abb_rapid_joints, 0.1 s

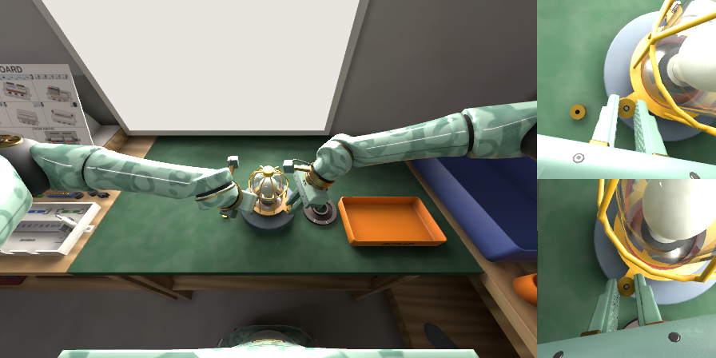R joints 108 32 -123 105 -83 47 -54, 450 -69 72, -7 42 -90, 98 18 1, 19. L joints 93 32 -106 121 -155 84 56, 458 72 71, 41 -14 -90, -33 -94 0, 19. Torso joints 293. Base. Head 0 49. Camera 163 -1 525, 66 0 -75, 0 -100 0
T_ROB_R: MoveAbsJ [108.2,31.7,-122.9,104.9,-82.7,46.5,-54.2], vmax, fine, tool0;
T_ROB_R: g_MoveTo 18.7;
T_ROB_L: MoveAbsJ [92.8,31.7,-105.7,121.3,-155.0,83.9,55.7], vmax, fine, tool0;
T_ROB_L: g_MoveTo 18.7;
Set_torso [292.5];
Set_base [0.0,0.0,0.0];
Set_head [-0.1,48.8];

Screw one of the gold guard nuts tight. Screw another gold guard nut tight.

T_ROB_R: MoveAbsJ [109.9,32.8,-125.5,111.4,-97.4,39.5,-21.6], vmax, fine, tool0;
T_ROB_R: g_MoveTo 0.0;
T_ROB_L: MoveAbsJ [93.3,35.9,-106.2,120.4,-146.7,71.6,39.1], vmax, fine, tool0;
T_ROB_L: g_MoveTo 0.0;
Set_torso [293.3];
Set_base [-0.1,0.0,0.0];
